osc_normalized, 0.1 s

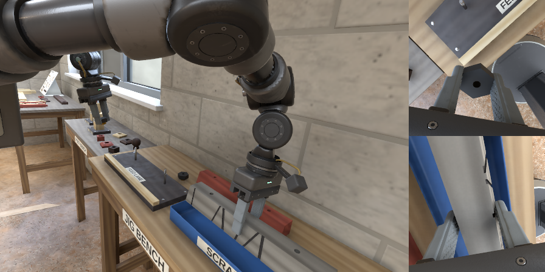R 471 -518 88, -17 0 -98, -98 -3 17, 45. L 362 85 182, 19 -8 -98, -80 -59 -11, 34. Camera 130 -748 392, 63 72 -29, 77 -63 9

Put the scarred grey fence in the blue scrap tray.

[0.001, 0.000, -0.032, 0.001, 0.000, 0.014, 0.37, 0.000, 0.000, 0.000, 0.000, 0.000, 0.000, 0.57]
